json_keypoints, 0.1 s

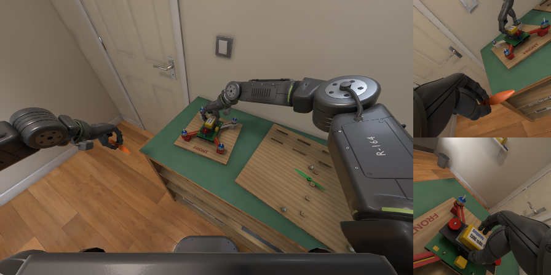R 619 -17 111, 0 0 -100, 43 90 1, 43, tips 13 11 105, 20 67 106, 5 67 105, -9 34 52, -18 33 47. L 429 323 171, 0 -1 -100, -96 28 0, 10, tips 12 -27 105, 19 -48 105, 5 -50 105, -9 -36 47, -18 -35 43. Base. Head 0 50. Camera 131 2 565, 64 0 -77, 0 -100 0
{"right": {"points": [618.1, -17.8, 231.2, 604.8, -45.8, 111.0, 632.4, 11.3, 111.4], "thumb": [12.8, 11.0, 105.0], "index": [20.0, 67.1, 105.5], "middle": [5.2, 66.8, 105.3], "ring": [-8.8, 34.1, 51.7], "little": [-18.2, 33.3, 46.8]}, "left": {"points": [428.8, 323.7, 291.4, 414.6, 327.0, 171.4, 442.9, 318.8, 171.4], "thumb": [12.2, -26.9, 104.7], "index": [19.4, -47.8, 105.4], "middle": [5.2, -50.2, 105.0], "ring": [-8.6, -36.0, 46.9], "little": [-18.3, -35.2, 42.7]}, "base": [0.0, 0.0, 0.000], "head": [0.002, 0.871]}

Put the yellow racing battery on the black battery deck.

{"right": {"points": [617.8, -18.2, 242.0, 604.4, -46.5, 121.8, 632.2, 11.1, 122.1], "thumb": [12.9, 10.6, 105.0], "index": [20.0, 67.4, 105.5], "middle": [5.2, 67.0, 105.3], "ring": [-8.9, 33.7, 53.6], "little": [-18.0, 33.5, 47.9]}, "left": {"points": [436.0, 313.3, 291.0, 426.2, 315.3, 171.0, 445.5, 309.7, 171.0], "thumb": [13.6, -36.0, 101.5], "index": [18.6, -43.2, 103.6], "middle": [5.0, -45.2, 103.1], "ring": [-8.7, -36.2, 46.9], "little": [-18.0, -35.2, 42.6]}, "base": [-0.1, -0.1, 0.000]}
